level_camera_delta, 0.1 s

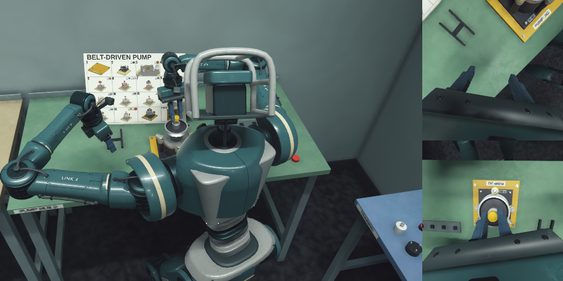R -66 889 1082, 12 97 -23, -89 0 -46, 21. L -304 919 954, 19 97 18, 68 0 -74, 75. Base. Camera 1082, 5 68 73, 100 -7 0

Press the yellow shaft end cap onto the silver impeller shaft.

R500505500500500500490 B500500500
